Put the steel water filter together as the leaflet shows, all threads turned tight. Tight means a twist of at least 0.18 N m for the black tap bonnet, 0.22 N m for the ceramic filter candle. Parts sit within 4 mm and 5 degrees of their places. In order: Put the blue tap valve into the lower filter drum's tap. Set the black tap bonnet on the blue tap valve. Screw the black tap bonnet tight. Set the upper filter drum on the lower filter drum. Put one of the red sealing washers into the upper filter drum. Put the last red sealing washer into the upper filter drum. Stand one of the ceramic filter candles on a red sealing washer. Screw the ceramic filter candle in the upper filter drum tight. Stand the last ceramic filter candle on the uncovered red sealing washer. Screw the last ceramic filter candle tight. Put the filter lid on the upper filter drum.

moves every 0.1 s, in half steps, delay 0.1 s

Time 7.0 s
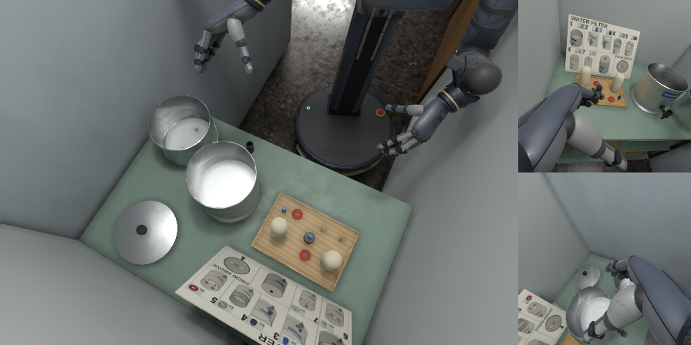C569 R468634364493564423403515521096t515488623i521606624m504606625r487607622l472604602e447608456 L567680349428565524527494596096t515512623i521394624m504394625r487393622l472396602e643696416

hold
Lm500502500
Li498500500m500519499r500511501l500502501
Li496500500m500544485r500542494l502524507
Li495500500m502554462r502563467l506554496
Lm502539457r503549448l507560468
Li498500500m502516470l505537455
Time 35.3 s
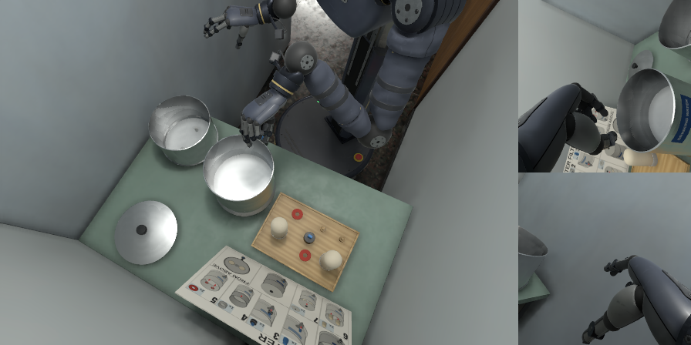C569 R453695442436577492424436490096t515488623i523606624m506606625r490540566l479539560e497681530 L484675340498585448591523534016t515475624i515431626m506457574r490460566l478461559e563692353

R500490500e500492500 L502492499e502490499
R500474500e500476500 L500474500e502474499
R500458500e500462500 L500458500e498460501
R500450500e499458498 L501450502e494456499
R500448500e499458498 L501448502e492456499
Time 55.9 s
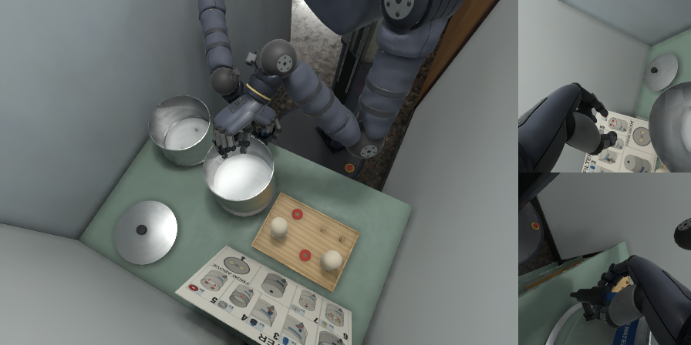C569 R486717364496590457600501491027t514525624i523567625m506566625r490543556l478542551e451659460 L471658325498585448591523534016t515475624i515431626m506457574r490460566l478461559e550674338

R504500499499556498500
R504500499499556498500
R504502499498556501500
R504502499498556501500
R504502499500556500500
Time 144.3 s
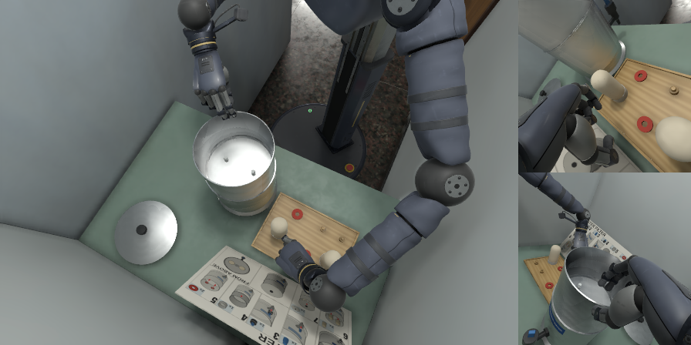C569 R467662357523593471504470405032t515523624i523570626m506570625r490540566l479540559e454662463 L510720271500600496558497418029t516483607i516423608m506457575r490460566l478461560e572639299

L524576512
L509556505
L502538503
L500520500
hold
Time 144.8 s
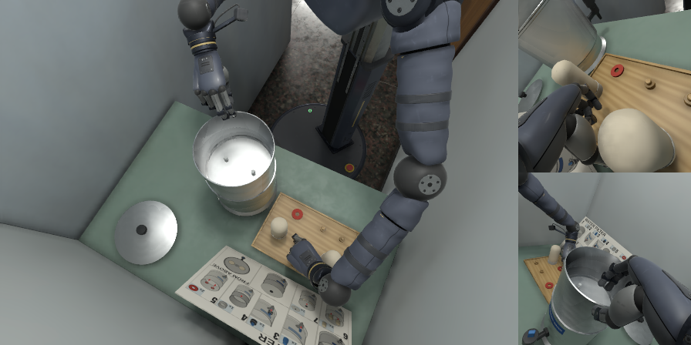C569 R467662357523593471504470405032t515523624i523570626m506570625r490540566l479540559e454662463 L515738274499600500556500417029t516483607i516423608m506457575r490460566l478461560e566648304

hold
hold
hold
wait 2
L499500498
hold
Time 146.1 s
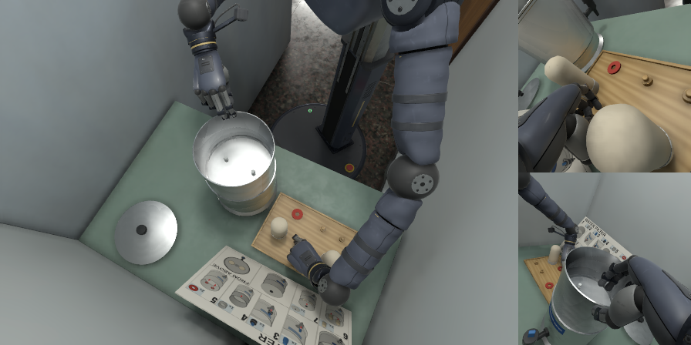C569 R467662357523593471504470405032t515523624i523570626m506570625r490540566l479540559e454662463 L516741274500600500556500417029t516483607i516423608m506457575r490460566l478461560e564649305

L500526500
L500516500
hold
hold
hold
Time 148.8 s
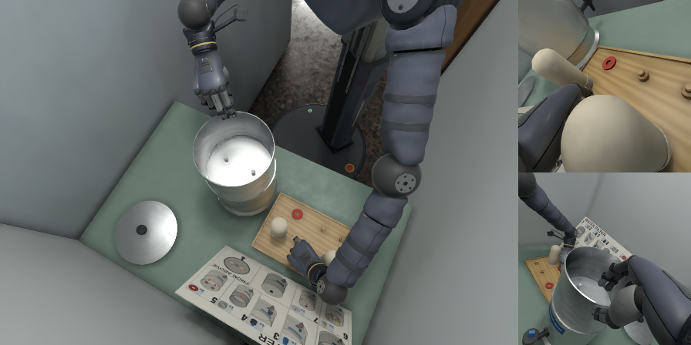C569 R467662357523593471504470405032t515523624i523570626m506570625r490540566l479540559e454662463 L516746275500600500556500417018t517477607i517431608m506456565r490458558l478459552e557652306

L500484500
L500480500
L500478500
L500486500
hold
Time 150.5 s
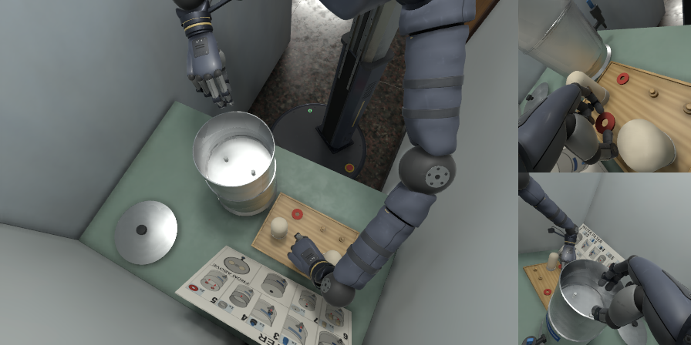C569 R467648357523593471504470405032t515523624i523570626m506570625r490540566l479540559e453650462 L516727275500600500556500417018t517476607i517431608m506456565r490458557l478459552e565636304

R500466500e502462503 L500464500e496462501
R501478502e506468505 L500476500e486470505
hold
R500500500
hold
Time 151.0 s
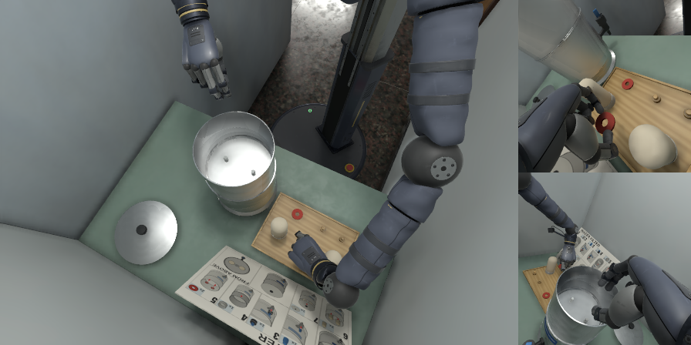C569 R467640357523593471504470405032t515523624i523570626m506570625r490540566l479540559e454641463 L516720275500600500556500417018t517476607i517431608m506456565r490458557l478459552e563628305

hold
hold
R497502522495498496500 L484484502499492498500
R493508543487494490500 L464468503498484497500
R491514557478488479500 L442448507497472492500
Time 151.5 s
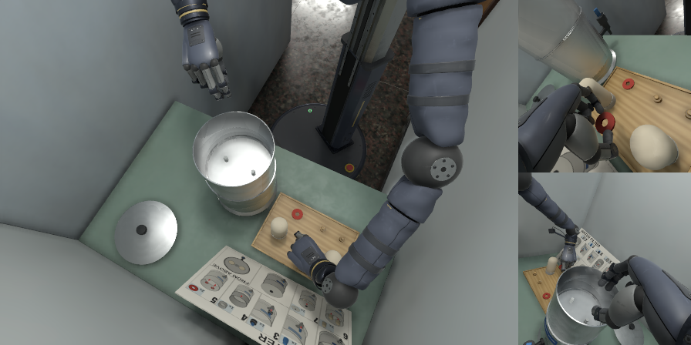C569 R467641358524592470504468405032t515523624i523570626m506570625r490540566l479540559e454642465 L515719274501600500558500419018t517476607i517431608m506456565r490458557l478459552e564628304

R494516560470484470500 L426432509496462488500t499497499i501505498
R497520558466484466500 L419426510498456484500
R500522556467484464500 L419428510500452480500
R506526561471486469500 L425430510502450476500
R514528567481490479500 L430432514503448478500
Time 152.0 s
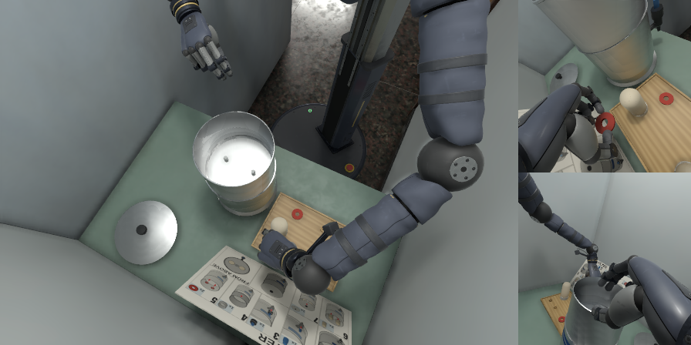C569 R467645373551573453504444417032t515523624i523570626m506570625r490540566l479540559e464646486 L496702276514599500581489443018t517476607i518431608m506456565r490458557l478459552e567622300

R521526567500500500500 L433432519506448478500
R525520562519510521500 L437430523507448480500e466476486
R526516553530514532500 L438426530507448482500
R525516546534516534500e490464556 L443426537506446485500
R523516543534516532500e497474542 L444424546505444491500
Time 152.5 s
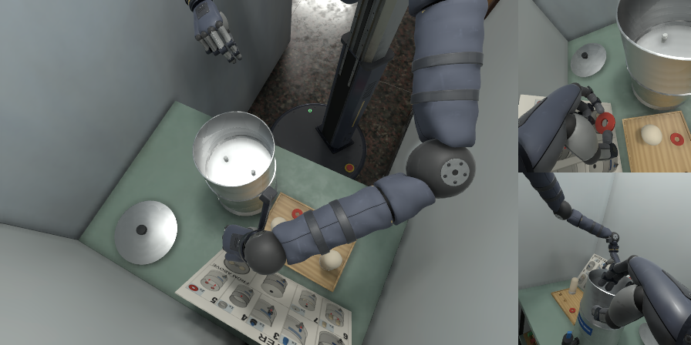C569 R472651389546577455505448415032t515523624i523570626m506570625r490540566l479540559e471643504 L479683282530594515595472485018t517476607i518431608m506456565r490458557l478459552e559615296

R522514541530514530500 L449418555502444496500
R519514538520510520500 L453416567497446500500
R513512530510504510500 L458418580491448502500
R506506518 L465420592485450504500
L473428602481454505500
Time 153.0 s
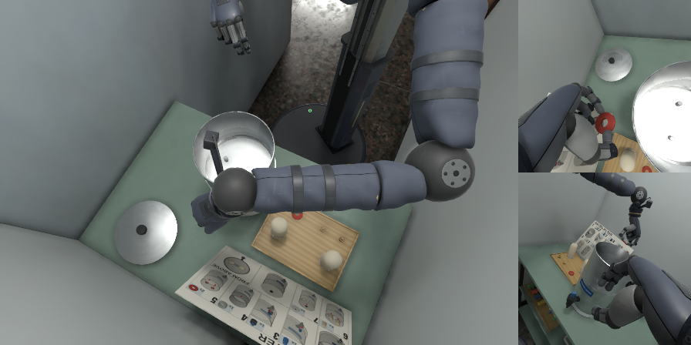C569 R476656400523593471504469405032t515523624i523570626m506570625r490540566l479540559e472638514 L465661299522594527590470533018t517476607i518431608m506456565r490458557l478459552e556612294

L479440610478458504500
L487458614480460503500
L496488612483460501500
L501520603486464498500
L503548569492472499500
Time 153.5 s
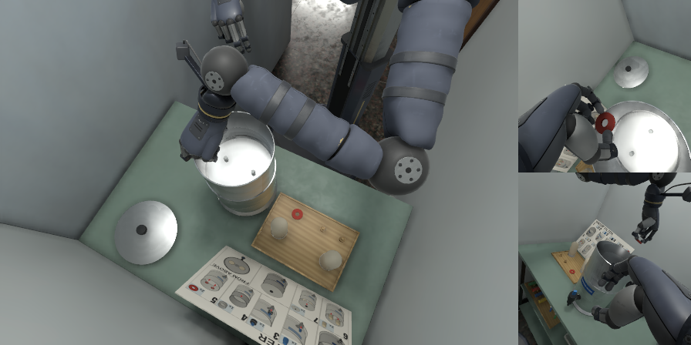C569 R476656401523593471504469405032t515523624i523570626m506570625r490540566l479540559e472637514 L460648327510598515570483569018t517476607i518431608m506456565r490458557l478459552e541617299

R500500500 L503564533496480498500
L502558509500488497500
L502542499
L502522499
hold
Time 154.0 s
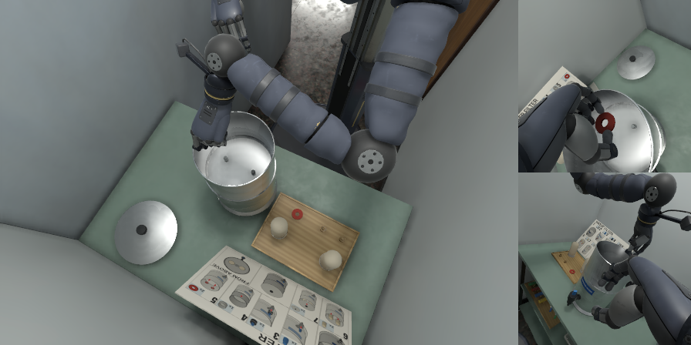C569 R476656401523593471504469405032t515523624i523570626m506570625r490540566l479540559e472637514 L460662337509599513557485581018t517476607i518431608m506456565r490458557l478459552e536626307

hold
hold
L498522501
L497548502e506510505
L497570502e512516509
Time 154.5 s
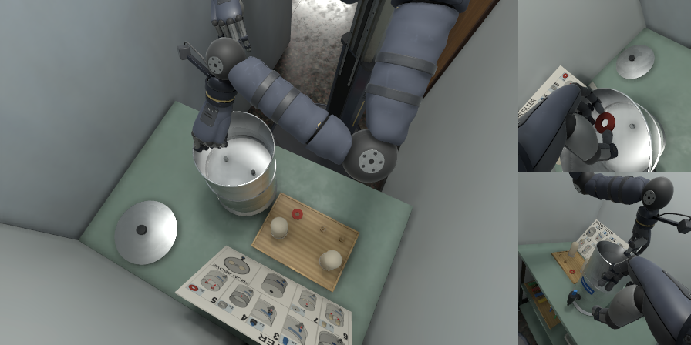C569 R476656401523593471504469405032t515523624i523570626m506570625r490540566l479540559e472637514 L460664337509599513557484581018t517476607i518431608m506456565r490458557l478459552e537627307

L498582501e515520513
L500588500e515524516
L500586500e512524516
L500574500
L500558500
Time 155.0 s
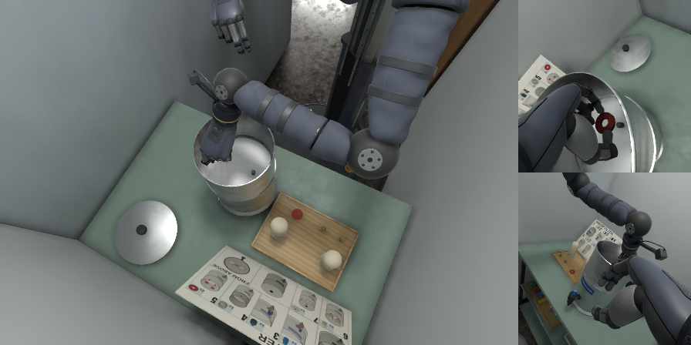C569 R476656401523593471504469405032t515523624i523570626m506570625r490540566l479540559e472637514 L459686337509599513557484580018t517476607i518431608m506456565r490458557l478459552e540632311

L501540502
L502528499
L502524499
L500522500
L500520500
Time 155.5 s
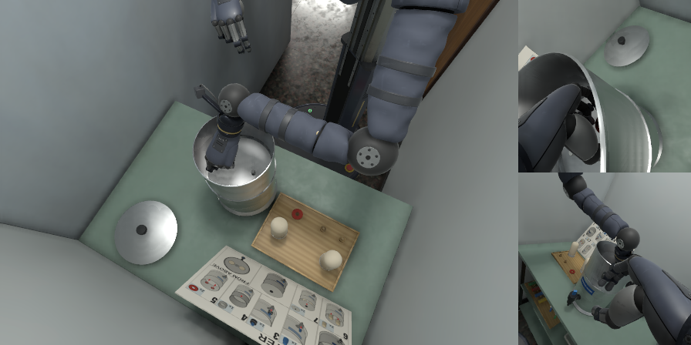C569 R476656401523593471504469405032t515523624i523570626m506570625r490540566l479540559e472637514 L459697337509599513557484580018t517476607i518431608m506456565r490458557l478459552e541636313

L500518500
L500512500
hold
hold
hold
Ri500502500
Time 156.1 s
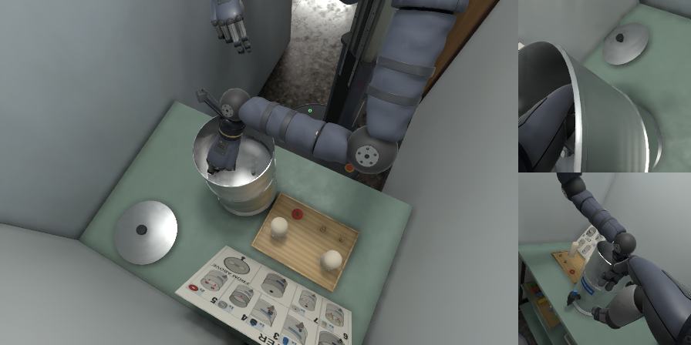C569 R476656401523593471504469405032t515523624i523570626m506570625r490540566l479540559e472637514 L459701337509599513557484580018t517476607i518431608m506456565r490458557l478459552e541637315

Rt500492502i499511502m499492496
Rt500480502i496523502m499477477
Rt501472500i494528499m500476462
Rt501474497i495523496m501486462
Ri496512496m501498477
Rm500498491
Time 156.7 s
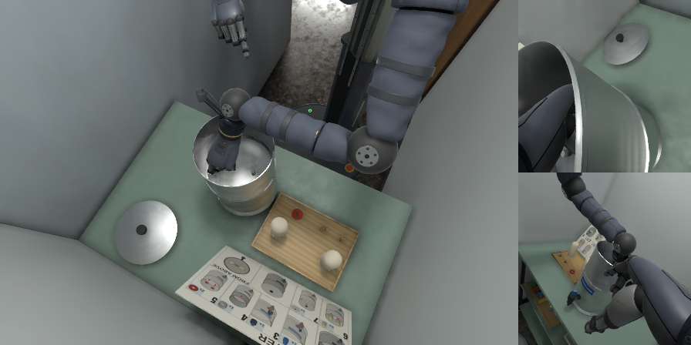C569 R476656401523593471504469405062t515495625i518601626m506544587r490540566l479540559e472637514 L459701337509599513557484580018t517476607i518431608m506456565r490458557l478459552e541637315

Rm500499494
hold
Lt501497499i500505498
hold
hold
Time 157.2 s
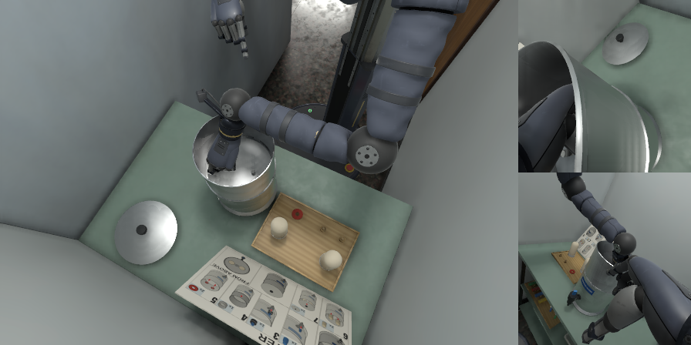C569 R476656401523593471504469405070t515488623i516601625m506544574r490540566l479540559e472637514 L459701337509599513557484580018t517477607i518431608m506456565r490458557l478459552e541637315

hold
hold
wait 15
Lt499496498
hold
hold
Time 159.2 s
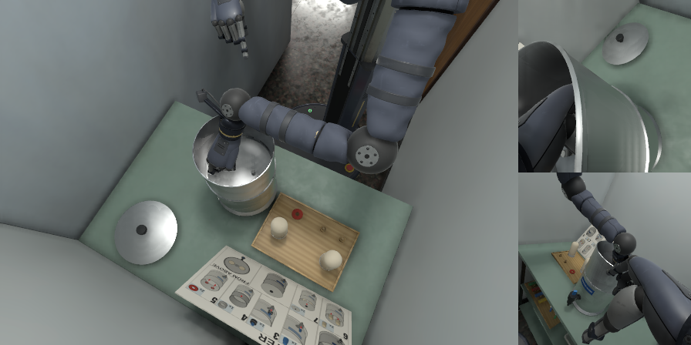C569 R476656401523593471504469405070t515488623i516601625m506544574r490540566l479540559e472637514 L459701337509599513557484580018t517477607i517432608m506456565r490458557l478459552e541637315

hold
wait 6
R495514504488504497500t500513501i500492500 Lt499498499i500503499
R489528509474510492500t500516500i500489500 Lt501500500i500501500
R489532511464512490500t500514498i500489499 Lt500502500i500498500
R491530512459514489500t500510492i500489488e553486540 Lt500503500i500497500
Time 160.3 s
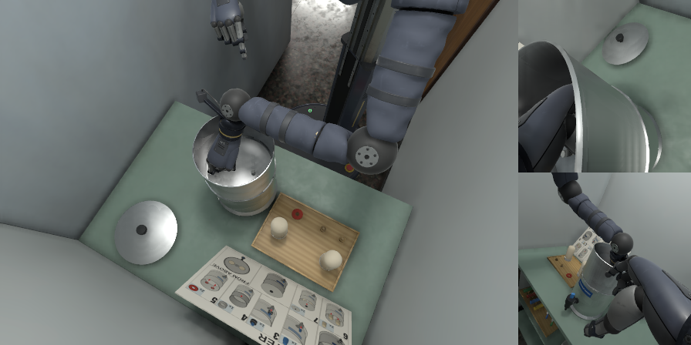C569 R475659401525589462500461408054t515499624i516593626m506544574r490540566l479540559e476635519 L459701337509599513557484580018t517477607i517431608m506456565r490458557l478459552e541637315

R492532509458514492500t500512484i500488482e587516518 L500488500t499505500i499494500m500500501r500500501l500501501
R494534505458514495500t500510486i500491485e626546486 L500470500m500501505r500502503l500501504
R498534504464512503500t500504491i500498493e627552468 L502452499m500501507r500501506
R506540501488504517500t500501499i500500501e567528476 L502428499m500500506r500501505l500500503
R512544496514494527500t500501499i500500499 L499404498t500499500m500500504r500500504
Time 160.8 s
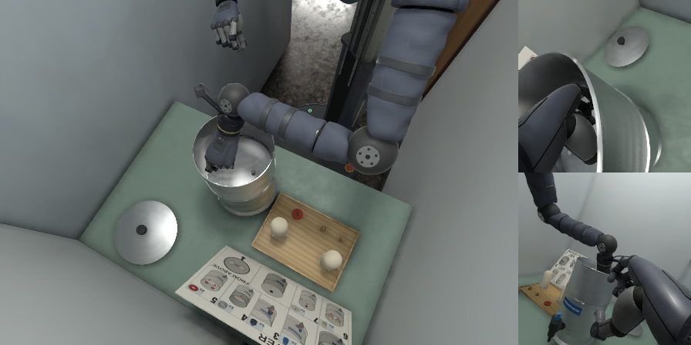C569 R473667402523567430487431429030t516515608i516578608m506544574r490540566l479540559e501641521 L459695337509599513557484580026t517482607i516426608m506457569r490460561l478460555e541635313

R511538491530488532500i500499499 L497394500l500500502e483468475
R508532494536488530500 L497396502m500500502r500500502l501501503e480468477
R508526497528492524500 L500402503500502500500e483470481
R510522497518496514500 L502414506504510505500
R510512497508498507500 L505440516510528513500
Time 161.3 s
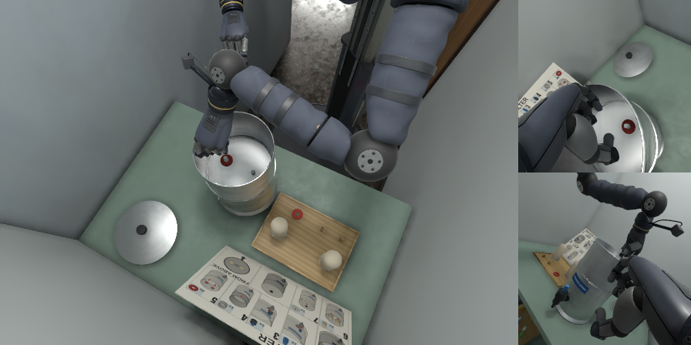C569 R475678402509585447509447416029t516517607i516577607m506544574r490540566l479540559e492639521 L459668337508599512558485580025t517481607i516425608m506457574r490460566l479461559e538628307

L506462524512542519500
L504478525508548524500
L500484520508548527500
L498488517509548528500
L499488516509548528500
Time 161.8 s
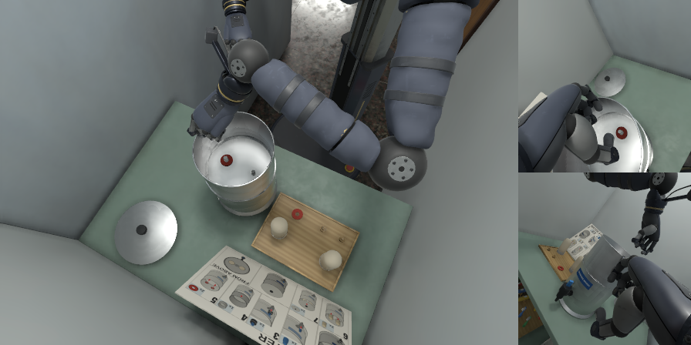C569 R476679401506587450511450414029t516517607i516577607m506544574r490540566l479540559e492640520 L460657343497598519584493553025t517481607i516425608m506456574r490460566l479461559e548623301

L501488514512548529500
L499486516515548529500
L497486515515546529500e540464479
L493484518514542532500e528466484
L493478523512536539500
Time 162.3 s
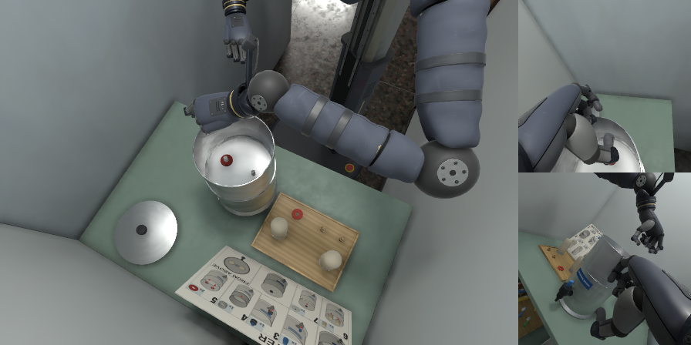C569 R476679401506587450511450414029t516517607i516577607m506544574r490540566l479540559e492640520 L459654348483593534598514512025t517481607i516425608m506456574r490460566l479461559e562615296

L492476529506524541500
L495478529494500535500e525544526
L496478531488482530500e528582549
L495480529483470523500e522602571
L492480526478460517500e505614592
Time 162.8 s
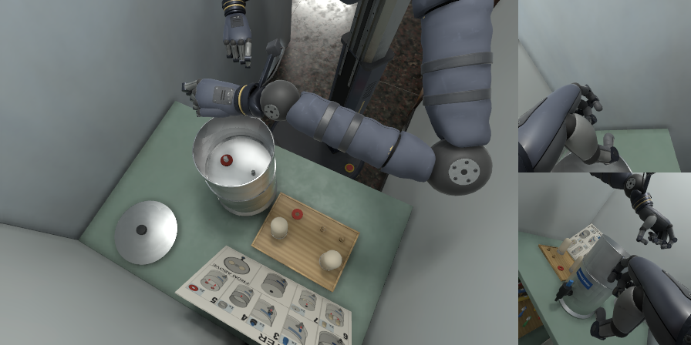C569 R476679401507587450511450414029t516517607i516577607m506544574r490540566l479540559e492640520 L456647355459584536590545499025t517481607i516425608m506456574r490460566l479461559e568621300

L490478523476452508500e481614606
L489478521477446500500e450604612
L488478524478446494500
L486478528479448489500
L486476528483456488500
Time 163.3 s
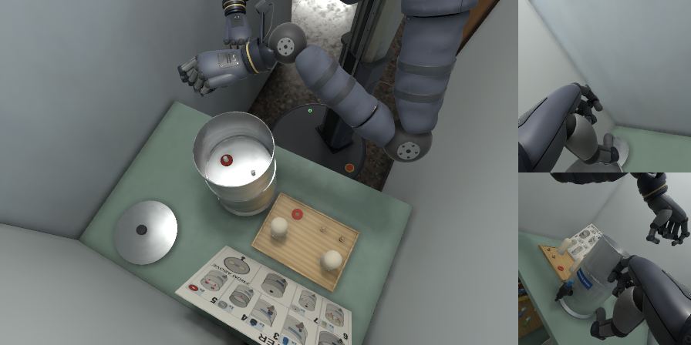C569 R476679401506587450511450414029t516517607i516577607m506544574r490540566l479540559e492640520 L453642360447585497582552525025t517481607i516425608m506456574r490460566l479461559e560648327

L485474527488468491500
L490480520492482496500
L496490508496492498500
hold
hold
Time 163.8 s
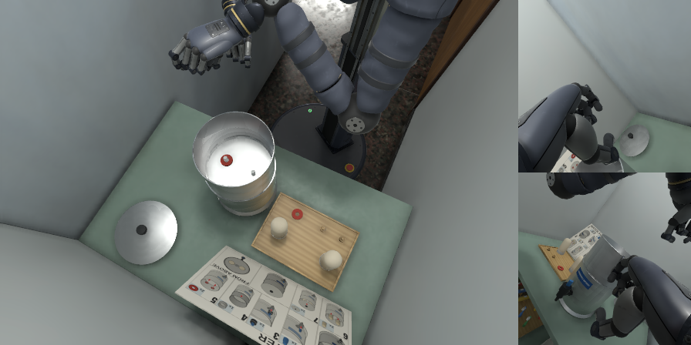C569 R476679402507587450511450414029t516517607i516577607m506544574r490540566l479540559e492640520 L451637365455586476576551540025t517481607i516425608m506456574r490460566l479461559e543654345

hold
hold
hold
L500500503
L500500503
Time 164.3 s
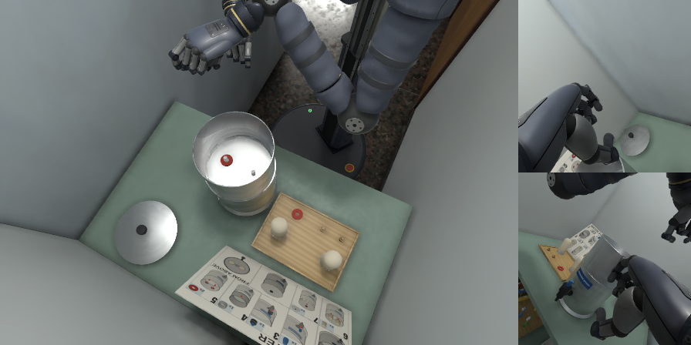C569 R476679402507587450511450414029t516517607i516577607m506544574r490540566l479540559e492640520 L451637365456586476576550540025t517481607i516425608m506456574r490460566l479461559e543654345

hold
hold
hold
B500500504
B500500511
B500500521
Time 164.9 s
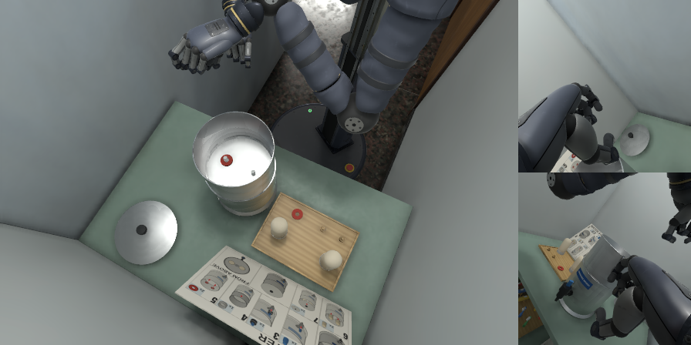C569 R476679401507587450511450414029t516517607i516577607m506544574r490540566l479540559e492640520 L451637365456586476576550541025t517481607i516425608m506456574r490460566l479461559e543654345

R500500497 B500500529
L502500496 B500500537
B500500544
B500500551
B500500557
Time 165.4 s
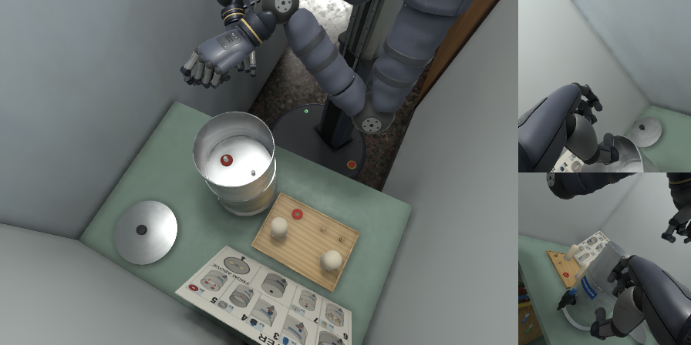C569 R480679393512587451521450416029t516517607i516577607m506544574r490540566l479540559e482640513 L459637354459586471571550549025t517481607i516425608m506456574r490460566l479461559e552654345

B500500563
R502500499 B500500568
L502500499 B500500573
B500500577
B500500580
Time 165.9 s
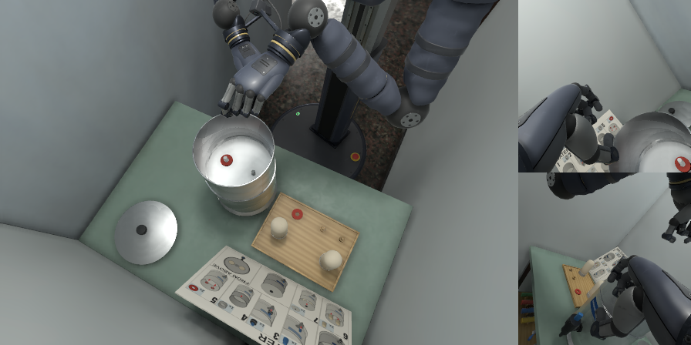C569 R490679378524587456541450424029t516517607i516577607m506544574r490540566l479540559e463640494 L479637335467586462557550565025t517481607i516425608m506456574r490460566l479461559e572654349

B500500581
B500500582
B500500583
B500500583
B500500582
